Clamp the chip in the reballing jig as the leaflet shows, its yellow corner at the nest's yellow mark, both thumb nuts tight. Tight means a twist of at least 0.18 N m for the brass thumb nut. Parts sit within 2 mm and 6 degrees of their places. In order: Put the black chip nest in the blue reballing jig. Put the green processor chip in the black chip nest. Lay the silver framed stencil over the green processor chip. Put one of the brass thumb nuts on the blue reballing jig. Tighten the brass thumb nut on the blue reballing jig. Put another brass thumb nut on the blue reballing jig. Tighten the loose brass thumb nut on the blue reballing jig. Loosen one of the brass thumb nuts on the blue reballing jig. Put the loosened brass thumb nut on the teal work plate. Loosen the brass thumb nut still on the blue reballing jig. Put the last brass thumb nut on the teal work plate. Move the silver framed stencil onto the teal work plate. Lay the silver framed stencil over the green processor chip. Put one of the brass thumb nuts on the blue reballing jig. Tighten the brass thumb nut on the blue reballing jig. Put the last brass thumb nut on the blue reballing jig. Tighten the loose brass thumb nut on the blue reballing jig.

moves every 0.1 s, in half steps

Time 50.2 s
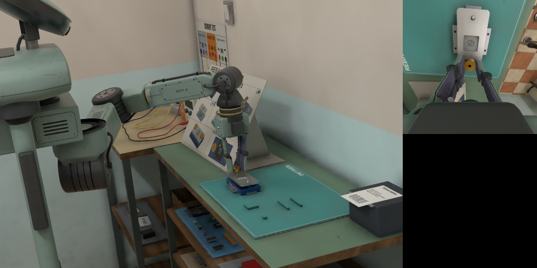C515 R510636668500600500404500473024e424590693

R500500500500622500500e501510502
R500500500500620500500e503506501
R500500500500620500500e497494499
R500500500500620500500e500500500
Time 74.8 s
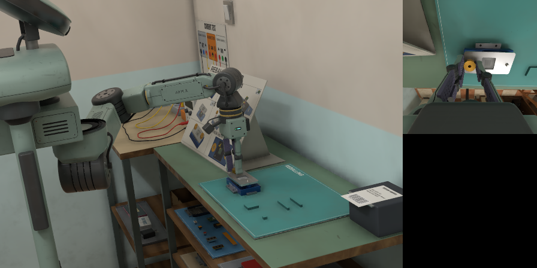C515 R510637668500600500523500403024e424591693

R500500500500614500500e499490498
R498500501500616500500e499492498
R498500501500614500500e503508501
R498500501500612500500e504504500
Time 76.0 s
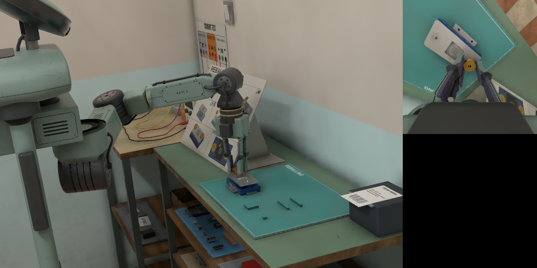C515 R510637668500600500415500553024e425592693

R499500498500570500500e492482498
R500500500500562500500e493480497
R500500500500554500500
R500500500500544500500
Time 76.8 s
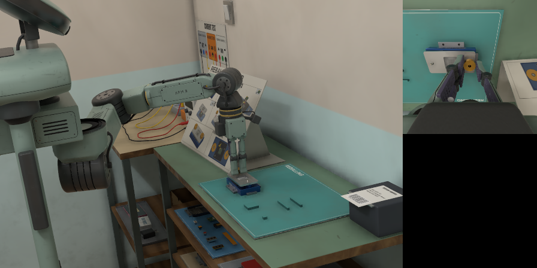C515 R510637668501600500470500595024e424591693

hold
R500500500498520501500
R500500500499536503500
R500500500500528500500
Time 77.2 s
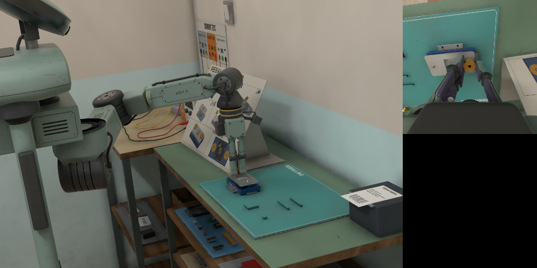C515 R510637668500600500482500598024e425593693

hold
R498500501500502500500
hold
hold
R500500500500520500500e502498499
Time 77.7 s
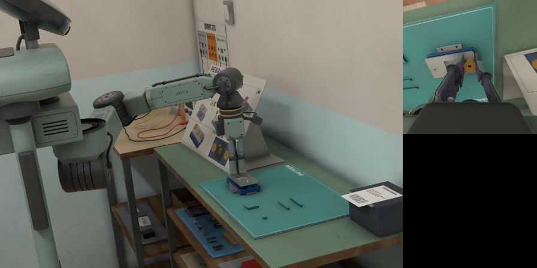C515 R510637668500600500487500599024e425593693

R500500500500536500500
R498500501500528500500
hold
hold
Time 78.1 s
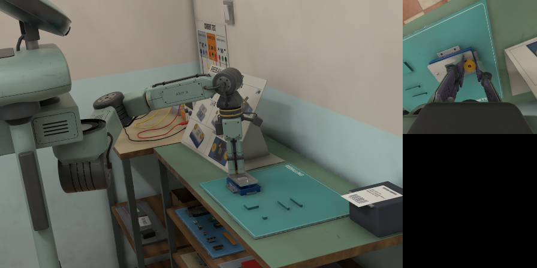C515 R510637668500600500504500600024e425594693

hold
R500500500501500502511
hold
hold
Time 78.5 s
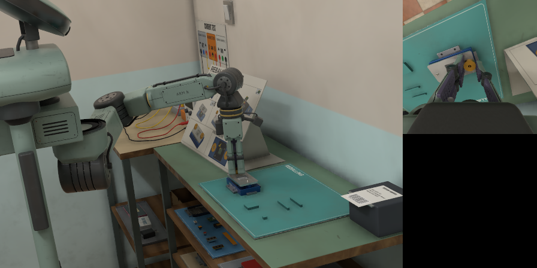C515 R510637668500600500504500600024e425594693

hold
hold
hold
hold
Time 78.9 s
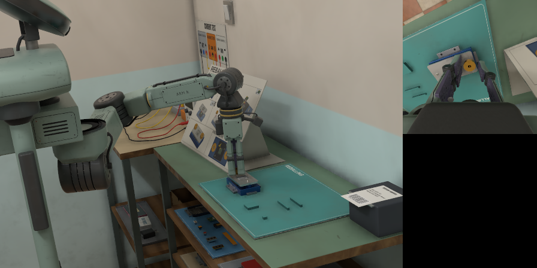C515 R510637668500600500504500600035e425593693

hold
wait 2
R500484500
R502468499501498497505
R512466493507486484500
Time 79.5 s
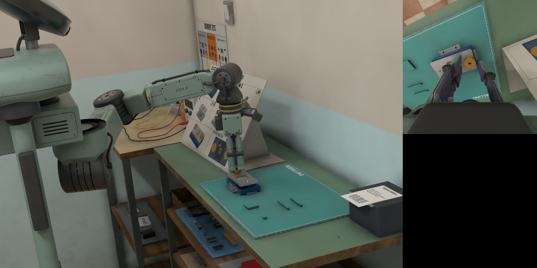C515 R510633668502600501502499600037e425592693

R524476486515472470500e476478498
R537482476517454455500e471482499
R546486468515442442500
R555490463506436436500
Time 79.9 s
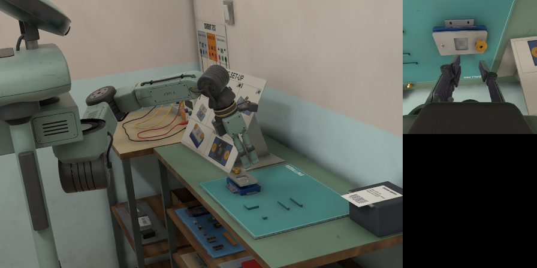C515 R519629663533593518465494593040e421589693

R556494462493436437500
R559496458478436436500
R559498458468438442500
R560500455457440451500
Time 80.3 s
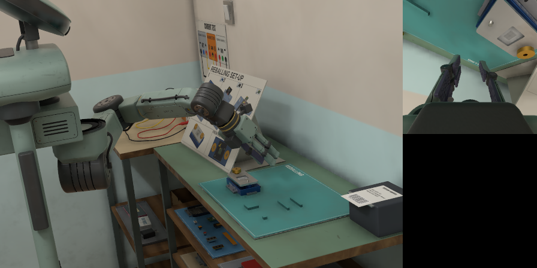C515 R531628654559576526431531565040e425596694

R562500452448442459500
R560502453440442466500
R561504454437442472500
R561506454436442475500e577554477
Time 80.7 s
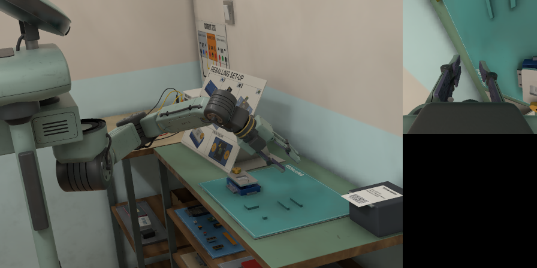C515 R543629645566572521425563517040e440610692

R561506454437444477500e572554473
R560506453436444478500e571560467
R560508453433444482500e569558464
R560508453434442486500
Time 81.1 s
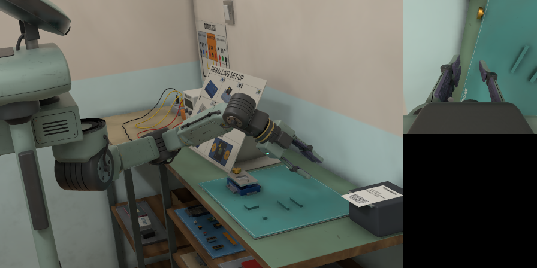C515 R558630634569571514444564448040e455621685

R557508455437442491500
R557510455437442503500
R557512455438440516500
R553514457443438529500
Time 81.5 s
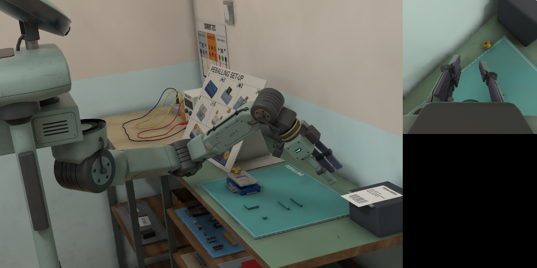C515 R570633624558581508475527407040e473628672

R551516456451436539500e592464424
R545518459461438549500e587422427
R541516464470440555500e575394427
R534514471480446552500e564390424
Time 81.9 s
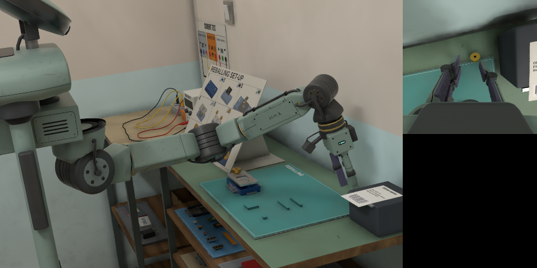C515 R579636615521598502516499401040e492614656

R525514480489458544500
R517514490495472531500e536456432
R508514493497486518500e523480456
R503506501500494507500e508492482
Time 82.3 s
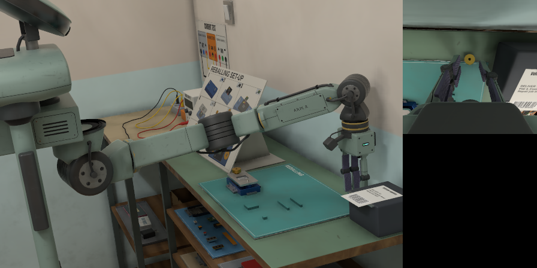C515 R582639612499600500534500406040e500603641

hold
R501500502
hold
hold
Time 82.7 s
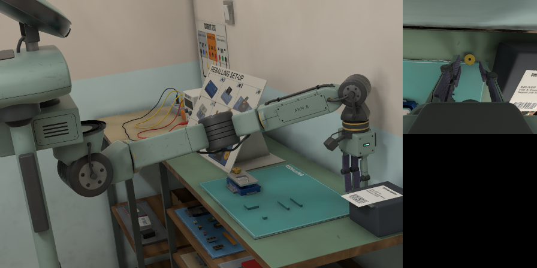C515 R582639613499600500534501406040e500602640

R501504502
R503508501500504500500
R503510501500506500500
R503510501499506498500
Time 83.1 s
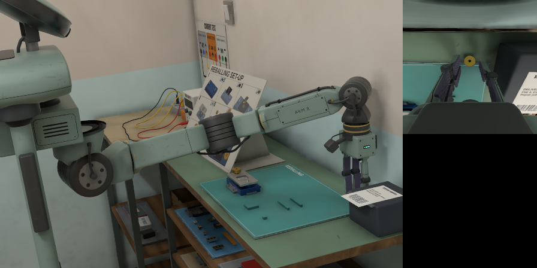C515 R583641613499600500531501405040e500603640

R502510503499504498500
R501512502500504500500
R500512500
R500512500500500500500
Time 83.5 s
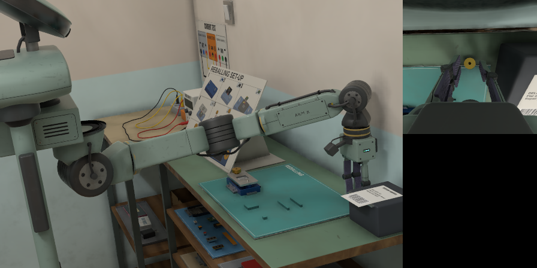C515 R583643613500600500529500404040e500604641

R500510500
R500510500
R500510500
hold
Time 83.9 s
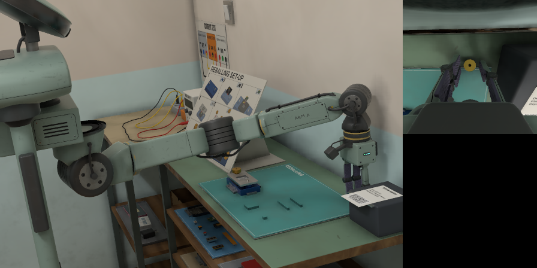C515 R583645613500600500529500404040e500606641

hold
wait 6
R500500500500500500480
hold
hold
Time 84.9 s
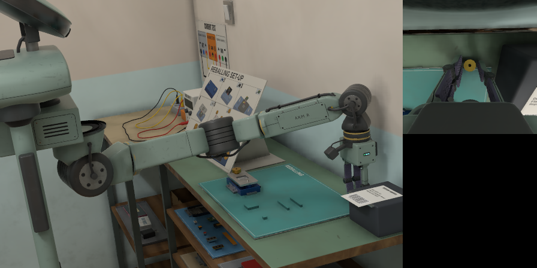C515 R583645613500600500529500404034e500606641

hold
hold
hold
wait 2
R500490500
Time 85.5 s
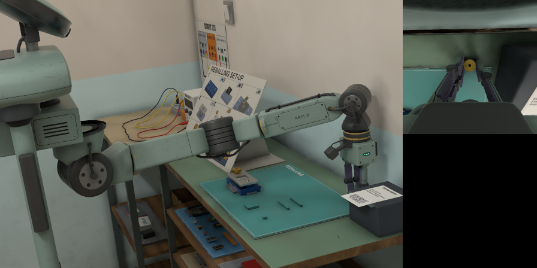C515 R583645613500600500529500404025e500606641

R500480500
R500468500
R497460502502500499500
R480460510506500490500e476478542
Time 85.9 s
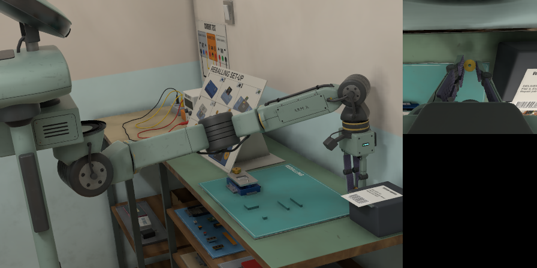C515 R582638613501600501529501404025e500603641

R456466519508500479500e449470591
R434482530511500472500e423476618
R424498533510500471500e418494609
R430514530510500473500
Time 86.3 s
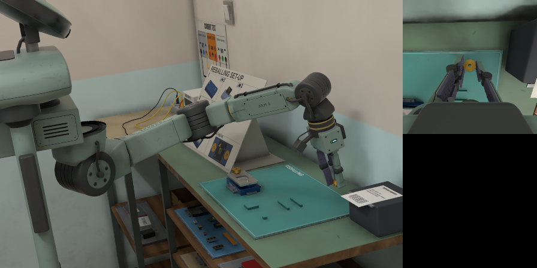C515 R571635619520598509530503405025e486599662

R446524523509500480500
R468528512506500490500
R486528504
R498522501500500500500
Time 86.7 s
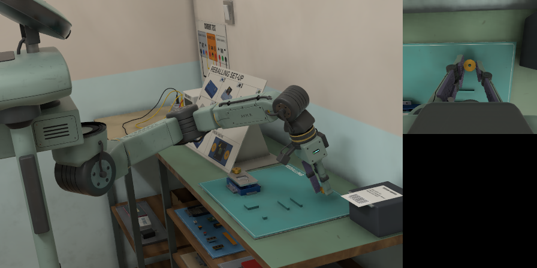C515 R563640622530595513530504405025e478603671

R500516500
R500508500
hold
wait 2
R497500499
